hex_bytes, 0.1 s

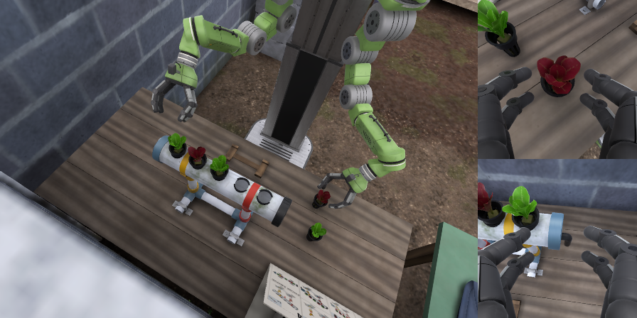R -155 687 538, -29 62 -73, -93 0 36, 65, tips 19 -40 147, 18 41 147, -18 41 147, -18 -41 147. L 414 938 382, -63 73 -25, -38 0 93, 64, tips 18 40 146, 18 -40 146, -18 -40 147, -18 40 146. Base. Camera 1825, 7 87 49, 100 -8 0

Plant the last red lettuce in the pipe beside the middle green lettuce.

8008028058008008007AA8008008008008008008008008008008008008167FD8667FF7E5803802800800800800800800800800800800800800800800800
